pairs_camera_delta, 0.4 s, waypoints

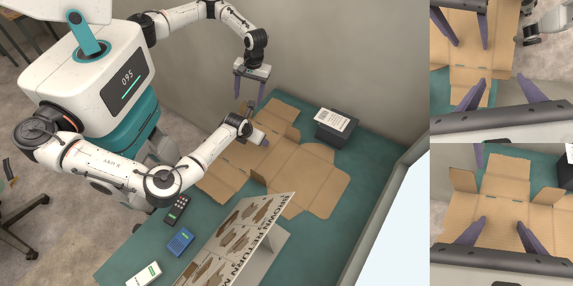R 166 -21 999, 40 14 91, 77 48 -41, 84. L 134 -182 1011, 0 60 80, -91 -33 25, 84. Base. Camera 826, -7 -58 -81

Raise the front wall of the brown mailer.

R: position x=-8 y=+14 z=+25 rotation rx=-1.8 ry=-1.4 rz=+0.8 grip=+1 | L: position x=-2 y=+7 z=+10 rotation rx=+1.4 ry=+12.0 rz=+9.8 | base forward=+0 left=+0 turn_left=+0.0
